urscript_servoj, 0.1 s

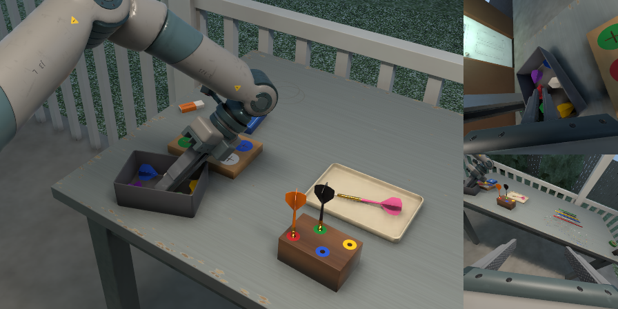R joints 57 29 -34 117 -111 80 -5, 638 -34 228, 41 70 -58, 90 -40 15, 128. L joints -48 112 3 77 -55 95 123, 298 671 34, -67 -23 -70, 42 66 -62, 10. Torso joints 620. Camera 446 -143 741, -2 79 -61, 100 2 0
servoj([0.9965, 0.5147, -0.6020, 2.0486, -1.9337, 1.3911, -0.0848]) # right
rq_move(0) # right
servoj([-0.8357, 1.9584, 0.0448, 1.3464, -0.9587, 1.6634, 2.1428]) # left
rq_move(235) # left
set_torso([0.620])

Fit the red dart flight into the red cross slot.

servoj([-0.8336, 1.9577, 0.0438, 1.3480, -0.9587, 1.6648, 2.1433]) # left
rq_move(255) # left
